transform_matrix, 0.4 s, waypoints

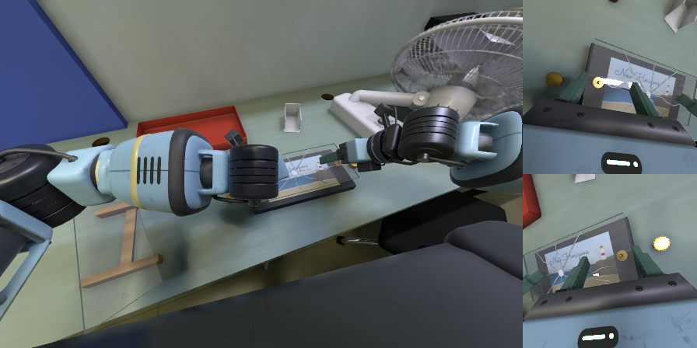R 487 -287 817, 52 21 -83, 3 -97 -23, 77. L 475 -71 815, 53 -17 -83, 6 -97 23, 76. Base. Camera 219 -15 1187, 58 -12 -81, -21 -98 0
right matrix: 0.853 0.026 0.521 0.487 -0.097 -0.974 0.207 -0.287 0.512 -0.227 -0.828 0.817; gripper: 0.077
left matrix: 0.847 0.059 0.529 0.475 0.172 -0.971 -0.168 -0.071 0.503 0.233 -0.832 0.815; gripper: 0.076
base: 0.000 0.000 0.000

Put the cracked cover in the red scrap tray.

right matrix: 0.857 0.042 0.514 0.486 -0.096 -0.966 0.239 -0.279 0.507 -0.254 -0.824 0.842; gripper: 0.075
left matrix: 0.849 0.044 0.527 0.473 0.173 -0.965 -0.197 -0.078 0.500 0.259 -0.826 0.841; gripper: 0.074
